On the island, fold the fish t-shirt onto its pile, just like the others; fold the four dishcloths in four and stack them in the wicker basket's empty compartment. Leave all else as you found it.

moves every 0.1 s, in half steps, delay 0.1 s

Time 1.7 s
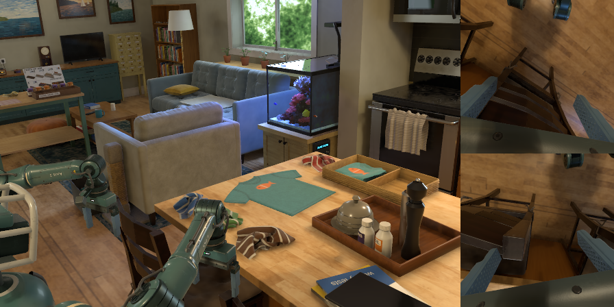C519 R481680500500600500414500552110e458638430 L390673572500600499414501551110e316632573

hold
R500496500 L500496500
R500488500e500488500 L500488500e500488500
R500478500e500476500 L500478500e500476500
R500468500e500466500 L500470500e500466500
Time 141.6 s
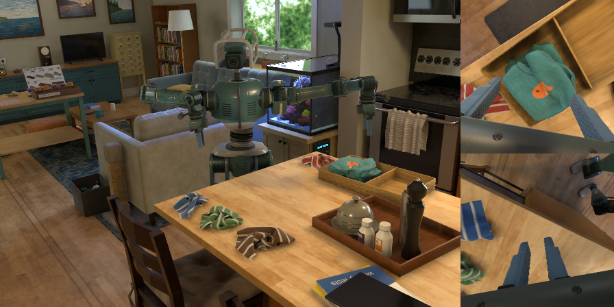C519 R458663737510599497524500597022e397610788 L648656747501600497494498400100e632620819

L532514526500468508500
L532514526500468508500
L532514526498468509500
L533514524498468509500
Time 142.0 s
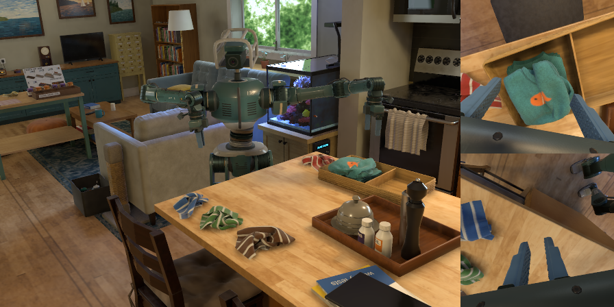C519 R458663737510599497524500597022e396610788 L655659753495600496520497402100e634623824

L533514524500466508500
L531514524500466508500
L531512524498468509500
L534512526498468509500
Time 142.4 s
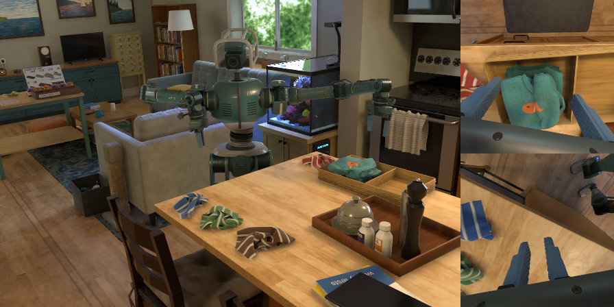C519 R458663737510599497524500597022e396610788 L662662758489599493544498410100e635625827

L531512522498470509500
L517508513499482506500
L505502505
L500500500
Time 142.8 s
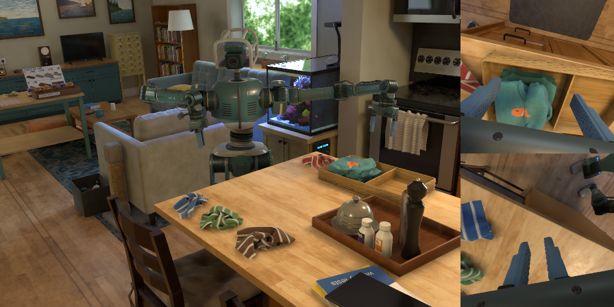C519 R459663737510599497524500597022e396610788 L667664762485598490559500419100e635626829

hold
R500500502500500500514 L494500499500500498492
R504496509500498502500 L457496500500506498500
R505492517500494502500 L417490502501512496500
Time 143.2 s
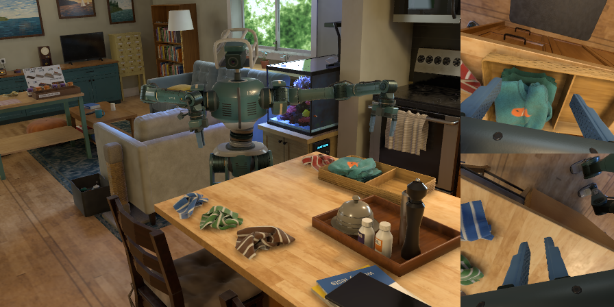C519 R459663738509600498523500597031e397609789 L663664762486599490558500418092e636627831

R504490520500494502500 L398486502501514496492
R504490520500494502500 L394486500501514496500
R506490519500494502500 L394488500502516498492
R506490519500494502500 L396490502502516498500
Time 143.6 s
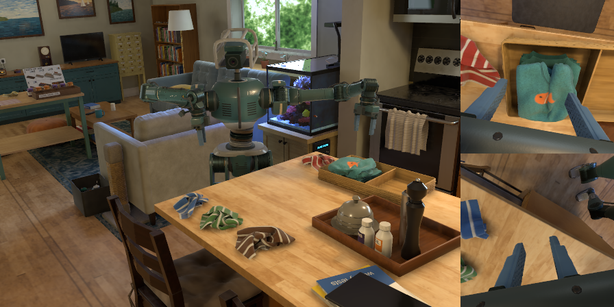C519 R460661743508600498519500598036e396608789 L640661762489599492548499412076e637630837

R506490521500494502500 L396490502502514498492
R506490521501494504500 L394490502502514498500
R506490519501494504500 L394490500502516498492e495482483
R508490519500494502500 L396490500502516498500e493472477
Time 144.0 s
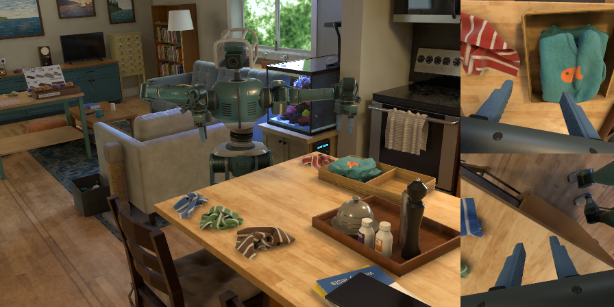C519 R461658747506600499514500599036e396607790 L617659762491599495538498407060e636628835

R506490519500494502500 L396488500502514498492e492470469
R506490521500494502500 L394490500502514498500e490476461
R506492521500494502500 L394490500502516498492e485468454
R506492519500494502500 L396490500502516498500
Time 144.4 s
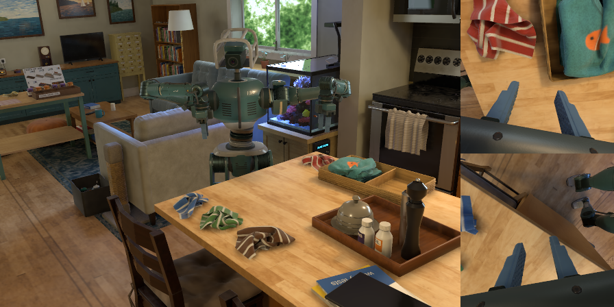C519 R463656752504600499509500600036e396605791 L594657763494600497527498404045e634621826

R506490519500494502500 L396488500502514498492
R506490521500494502500 L396490502502514498500
R506490521501494504500 L396490502502516500500
R506490519501494504500 L394490502502516498500e455454437
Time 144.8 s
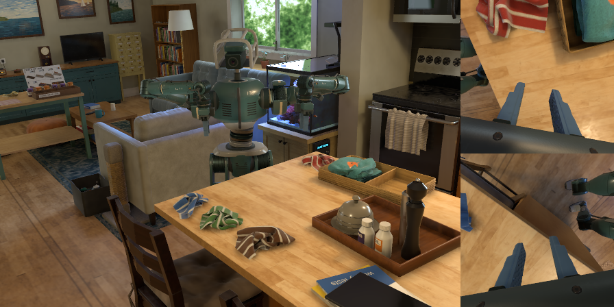C519 R464654756502600499505500600036e397604791 L572654763496600499516499401037e627613813

R506490519500494502500 L394490500502516498500e446452435
R506492519500494502500 L396490500502514498500e441458436
R506490519500494502500 L396490502502514498500e433460438
R506490519500494502500 L405490502502514498500
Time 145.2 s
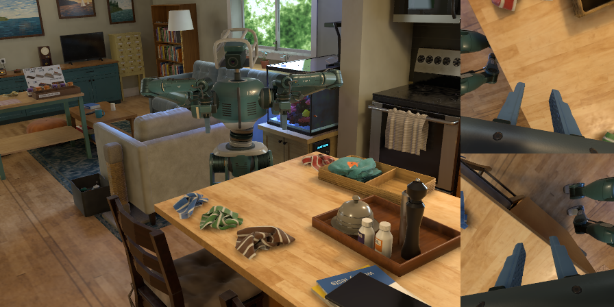C519 R466652760501600500500500600036e397602792 L548652763500600500505500400037e614603799

R502494512 L441494501
hold
L500500500
hold
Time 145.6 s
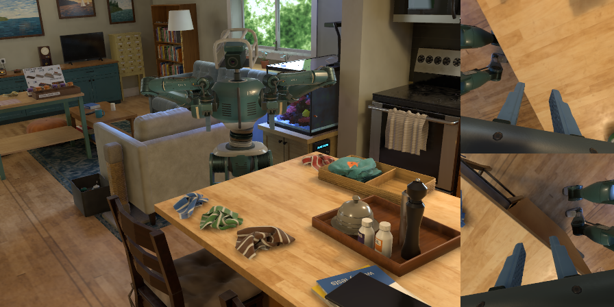C519 R466651762500600500499500600036e397602792 L541651763500600500502500400037e608601794

hold
B498502499
B494506497
R502500502 B489510494
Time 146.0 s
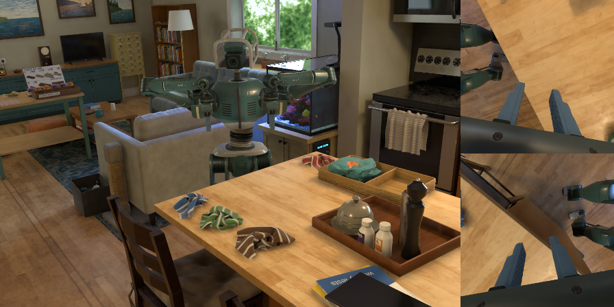C519 R466651763500600500499500600036e398602793 L541651764500600500501500400037e609601795

B485515491
B482519489
L502500500 B478522488
B474525486
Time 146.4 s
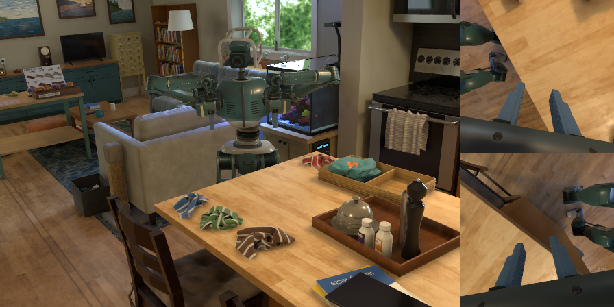C519 R472651772500600500502500600036e404602805 L546651770500600500498500400037e615601800

B471528484
B469531482
B467534481
B465536480
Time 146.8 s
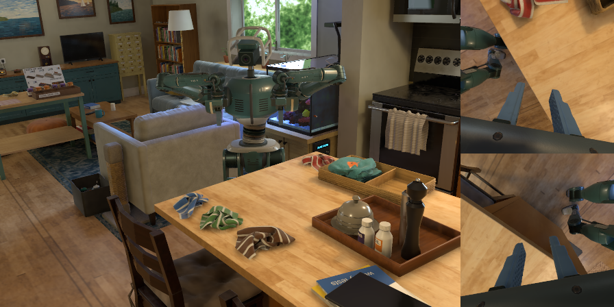C519 R481651788500600500508500600036e415602824 L555651782500600500493500400037e625601807

B464537479
B463537479
B463538479
B463538478
